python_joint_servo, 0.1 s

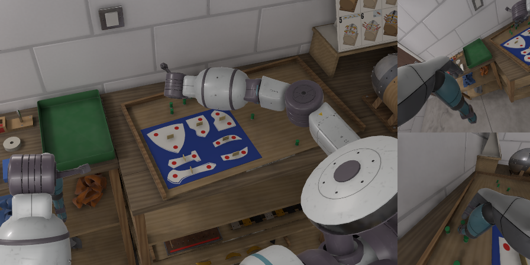R joints 131 5 -108 53 61 -93 147, 1027 -49 36, 47 -2 -88, 1 -100 3, 10, tips 21 37 153, 23 80 155, 9 54 93. L joints 44 86 33 111 88 -95 19, 561 563 310, 0 0 -100, -100 0 0, 119, tips 21 14 152, 30 -130 154, 6 -130 154. Torso joints 294. Base. Camera -179 544 1221, 61 -32 -72, -45 -89 1
right.servo_j([2.295, 0.084, -1.892, 0.926, 1.059, -1.621, 2.571])
right.gripper.move(0.010)
right.move_thumb(0.021, 0.037, 0.153)
right.move_index(0.023, 0.080, 0.155)
right.move_middle(0.009, 0.054, 0.093)
left.servo_j([0.760, 1.503, 0.584, 1.933, 1.542, -1.665, 0.325])
left.gripper.move(0.119)
left.move_thumb(0.021, 0.014, 0.152)
left.move_index(0.030, -0.130, 0.154)
left.move_middle(0.006, -0.130, 0.154)
torso.move(0.294)
base.move(0.000, 0.000, 0.000)

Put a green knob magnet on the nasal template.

right.servo_j([2.310, 0.086, -1.883, 0.931, 1.058, -1.634, 2.557])
right.move_thumb(0.021, 0.036, 0.154)
left.servo_j([0.760, 1.502, 0.584, 1.933, 1.542, -1.666, 0.325])
